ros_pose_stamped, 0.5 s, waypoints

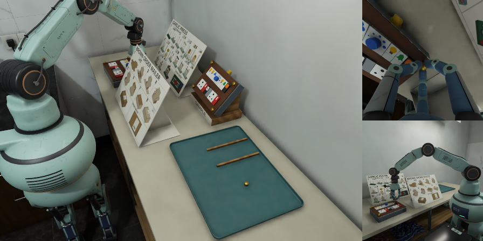R 435 -452 76, 1 0 -100, -92 -39 -1, 9, tips 0 -10 145, 11 7 146, -12 7 145. Base. Camera -887 -254 792, 73 -25 -64, -32 -95 0
pose: {position: {x: 0.4353, y: -0.4525, z: 0.0757}, orientation: {x: -0.835, y: 0.550, z: -0.003, w: 0.002}}
gripper: {position: 0.0090}
thumb: {thumb_x: 0.0000, thumb_y: -0.0099, thumb_z: 0.1453}
index: {index_x: 0.0112, index_y: 0.0069, index_z: 0.1456}
middle: {middle_x: -0.0124, middle_y: 0.0074, middle_z: 0.1454}
base: {forward: 0.0000, left: 0.0000, turn_left: 0.000}

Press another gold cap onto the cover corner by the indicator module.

pose: {position: {x: 0.4365, y: -0.4533, z: 0.0645}, orientation: {x: -0.833, y: 0.553, z: 0.006, w: -0.012}}
gripper: {position: 0.0000}
thumb: {thumb_x: 0.0000, thumb_y: 0.0014, thumb_z: 0.1388}
index: {index_x: -0.0057, index_y: -0.0013, index_z: 0.1357}
middle: {middle_x: 0.0052, middle_y: -0.0009, middle_z: 0.1355}
